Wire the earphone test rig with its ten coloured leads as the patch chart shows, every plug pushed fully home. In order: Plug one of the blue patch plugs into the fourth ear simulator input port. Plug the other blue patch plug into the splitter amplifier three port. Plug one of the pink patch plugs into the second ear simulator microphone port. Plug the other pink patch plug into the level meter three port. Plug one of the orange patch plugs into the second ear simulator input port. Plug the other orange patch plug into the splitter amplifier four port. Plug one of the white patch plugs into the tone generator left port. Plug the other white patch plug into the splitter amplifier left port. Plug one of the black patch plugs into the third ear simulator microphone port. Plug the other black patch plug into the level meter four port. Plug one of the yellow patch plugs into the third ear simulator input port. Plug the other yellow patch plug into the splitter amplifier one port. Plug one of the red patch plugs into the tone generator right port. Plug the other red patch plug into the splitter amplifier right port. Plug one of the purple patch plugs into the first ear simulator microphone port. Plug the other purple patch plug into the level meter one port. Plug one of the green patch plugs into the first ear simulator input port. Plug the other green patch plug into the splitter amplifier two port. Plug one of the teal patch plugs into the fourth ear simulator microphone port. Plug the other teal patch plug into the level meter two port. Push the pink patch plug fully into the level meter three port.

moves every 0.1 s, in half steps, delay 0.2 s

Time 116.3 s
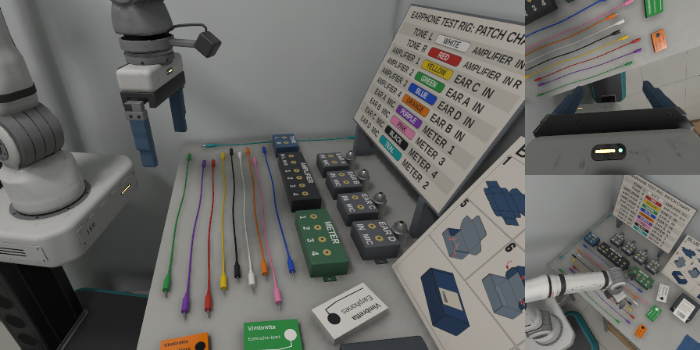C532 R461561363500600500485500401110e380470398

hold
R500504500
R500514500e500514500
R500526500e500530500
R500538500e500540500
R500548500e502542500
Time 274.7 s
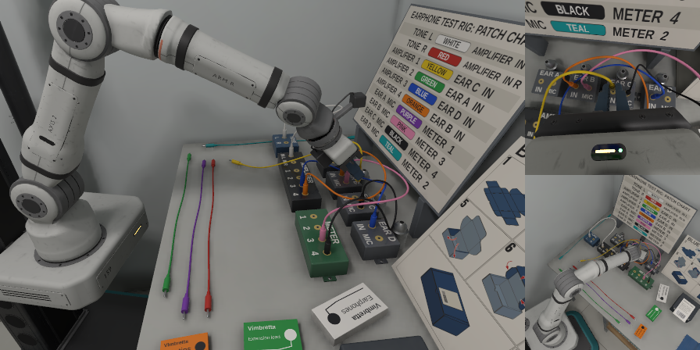C532 R550600400560577520531500405010e428521395

hold
hold
hold
hold
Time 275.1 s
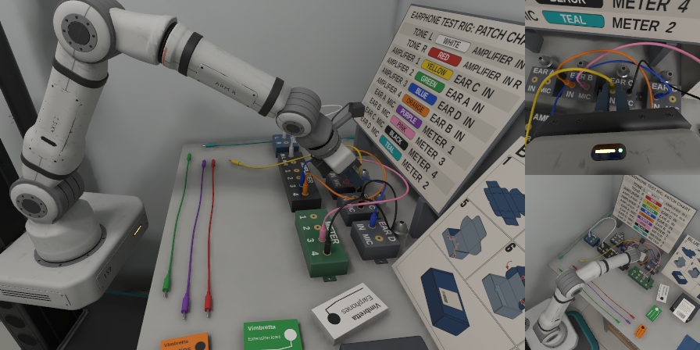C532 R550602400560577520531500405010e429521395

hold
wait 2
R500510502
R501518504
R501520504
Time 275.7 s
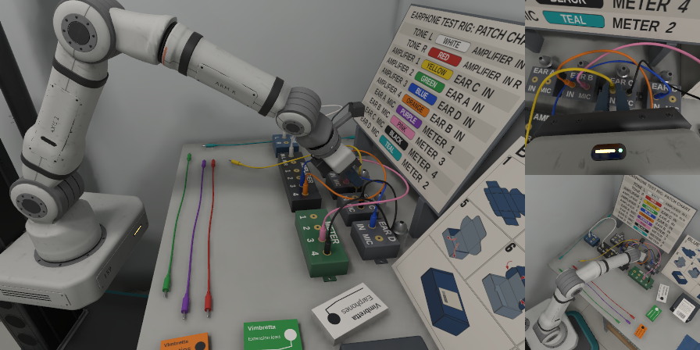C532 R550603400560577520531500405010e429521395

R500514500
R500514500
R500516500
hold
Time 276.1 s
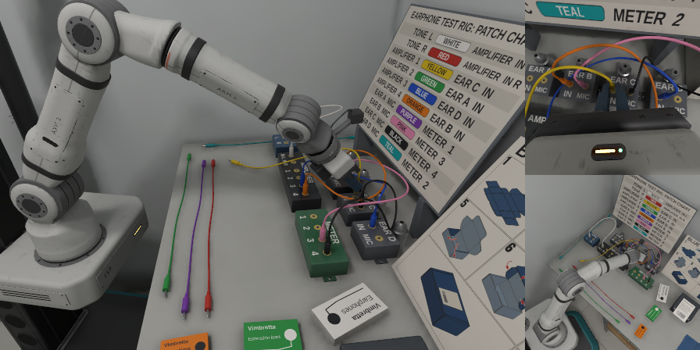C532 R551606400560577520531500405010e430522395

hold
hold
R500512500
R500520500
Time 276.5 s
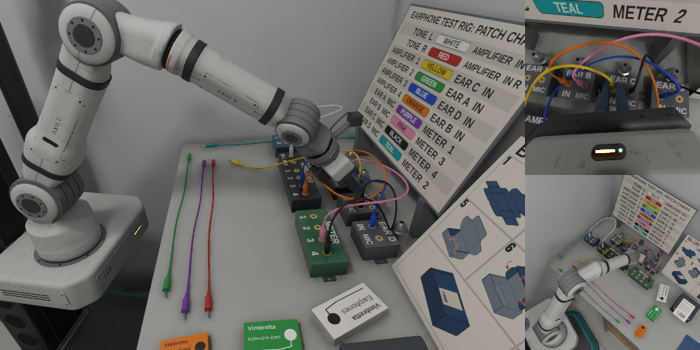C532 R551607400561577520531500405010e431522395

R500524500
R500526500
R500532500
R500536500
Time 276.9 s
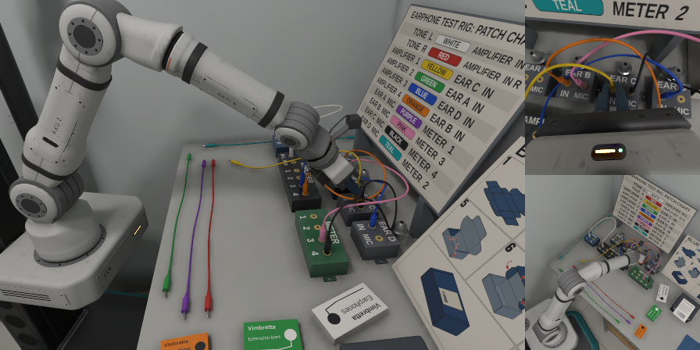C532 R551609400562576520531500405010e431523395

R500528502
hold
hold
R500514502
